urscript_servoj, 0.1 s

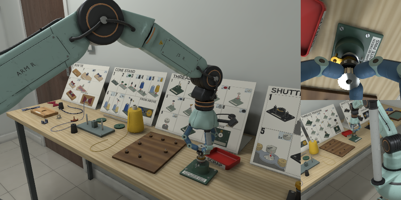R joints 16 43 70 3 58 168, 574 -166 85, -1 0 -100, -100 8 1, 20, tips 0 -19 131, 14 5 130, -12 15 130. Torso joints 247. Camera 20 -564 459, 62 74 -28, 76 -65 -2
servoj([0.2715, 0.7562, 1.2285, 0.0483, 1.0107, 2.9270])
rq_move(220)
set_thumb([0.000, -0.019, 0.131])
set_index([0.014, 0.005, 0.130])
set_middle([-0.012, 0.015, 0.130])
set_torso([0.247])

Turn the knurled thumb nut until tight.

servoj([0.2655, 0.7576, 1.2222, 0.0438, 1.0162, 2.9371])
rq_move(244)
set_thumb([0.000, -0.019, 0.130])
set_index([0.013, 0.006, 0.130])
set_middle([-0.011, 0.013, 0.130])
